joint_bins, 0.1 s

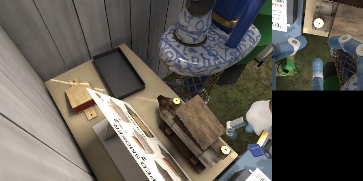R joints -65 34 -7 74 4 72 163, 322 470 267, -1 1 -100, -25 -97 0, 39, tips 0 -28 147, 24 14 146, -24 14 147. Torso joints 544. Base. Camera 642 451 719, -29 -47 -83, -85 53 -1

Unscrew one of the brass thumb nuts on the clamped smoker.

128 130 128 130 128 125 130 65 128 129 127 126 127 127 130 126 127 128 128 128 128
